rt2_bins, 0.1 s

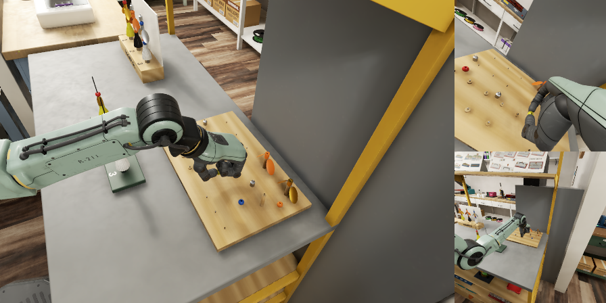R 698 -223 38, 2 -1 -100, 98 -20 2, 0, tips 22 42 128, 25 68 130, 8 52 77, -14 50 69. Base. Camera 408 -553 570, 48 51 -72, 77 -64 6

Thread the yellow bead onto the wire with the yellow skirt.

0 126 134 144 129 128 130 255 128 128 128 128 128 128 128 129 128 128 129 128 128 128 128
